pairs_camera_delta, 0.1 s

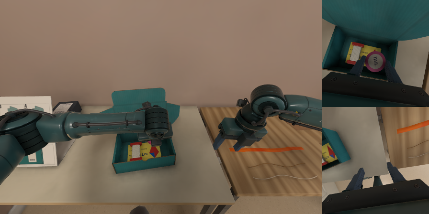R 228 137 440, -11 73 67, 99 9 6, 65. L -28 124 510, -8 42 90, 99 -9 13, 55. Base. Camera 528, 0 -81 -58

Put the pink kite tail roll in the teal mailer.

R: position x=+0 y=+0 z=+0 | L: position x=-1 y=+0 z=+0 rotation rx=-0.1 ry=+0.1 rz=-0.3 grip=-6 | base forward=+0 left=+0 turn_left=+0.0
